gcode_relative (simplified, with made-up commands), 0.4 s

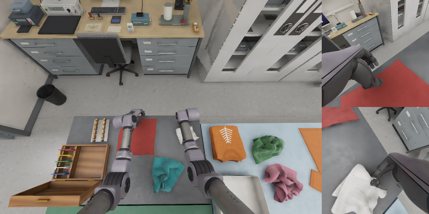R 457 -185 834, -50 -17 -85, 80 29 -53, 0, tips 13 35 125, 21 49 125, 5 50 126, -12 43 55, -28 40 51. L 527 128 862, -8 -28 -96, -97 25 1, 40, tips 15 -19 124, 23 -74 125, 5 -74 125, -11 -40 67, -27 -38 59. Base. Camera 220 -2 1737, 41 -1 -91, -3 -100 0

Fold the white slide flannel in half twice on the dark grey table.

T1 G91 G1 X8.6 Y3.2 Z-7.0 A-0.5 B1.0 C0.0 S0.0
T2 G91 G1 X0.0 Y0.0 Z0.0 A0.0 B0.0 C0.0 S39.6
